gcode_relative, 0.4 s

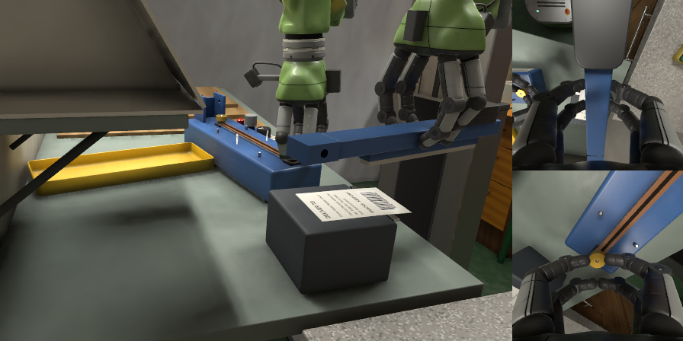R 513 217 73, -6 6 -100, -77 -64 0, 16, tips 18 -16 130, 18 16 131, -18 8 127, -18 -9 128. L 483 396 160, 0 0 -100, 1 100 0, 29, tips 18 22 146, 18 -22 146, -18 -23 146, -18 22 146. Base. Camera 926 731 292, -50 -79 -35, -85 52 5

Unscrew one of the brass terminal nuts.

T1 G91 G1 X-5.2 Y-14.2 Z-0.2 A-0.1 B-0.2 C49.7 S1.8
T1 M100 (thumb) 0.9 -1.7 1.1
T1 M100 (index) 0.0 2.5 1.4
T1 M100 (middle) 0.0 0.4 0.9
T1 M100 (ring) 0.0 -2.5 1.1
T2 G91 G1 X0.0 Y0.0 Z0.0 A0.0 B0.0 C0.0 S14.2
